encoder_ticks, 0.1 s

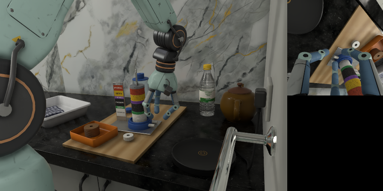R joints 28 27 105 22 45 -117, 434 -180 101, 7 20 -98, 28 94 21, 37, tips 0 -26 146, 24 14 145, -23 13 145. Torso joints 286. Base. Camera -265 -252 369, 95 16 -28, 14 -99 -7
2368,2361,3243,2295,2562,717,37,0,-26,146,24,14,145,-23,13,145,286,0,0,2048

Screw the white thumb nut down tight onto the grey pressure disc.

2367,2332,3325,2262,2502,708,46,0,-31,147,27,15,147,-26,15,147,286,0,0,2048
